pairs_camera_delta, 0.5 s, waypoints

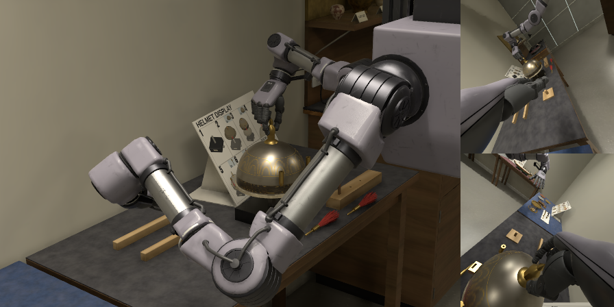R 118 -73 1994, 3 94 34, -70 26 -66, 18, tips 14 23 125, 22 69 125, 5 43 74, -11 40 66, -27 38 59. L -140 163 1418, 9 86 50, -38 49 -78, 42, tips 69 -88 86, 30 -140 101, 5 -149 106, -20 -141 101, -44 -119 89. Base. Camera 1674, -3 -94 -34

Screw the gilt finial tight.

R: position x=+1 y=+0 z=+0 rotation rx=+0.6 ry=+16.4 rz=+5.9 grip=-8 thumb thumb_x=+1 thumb_y=+6 thumb_z=+0 index index_x=+0 index_y=-4 index_z=+1 middle middle_x=+0 middle_y=+0 middle_z=-2 ring ring_x=+0 ring_y=+0 ring_z=+0 little little_x=+0 little_y=+0 little_z=-1 | L: position x=+0 y=+0 z=+0 grip=-1 thumb thumb_x=+0 thumb_y=+1 thumb_z=+1 index index_x=+0 index_y=+0 index_z=+0 middle middle_x=+0 middle_y=+0 middle_z=+1 ring ring_x=+0 ring_y=+0 ring_z=+1 little little_x=+0 little_y=+0 little_z=-1 | base forward=+0 left=-1 turn_left=+0.0
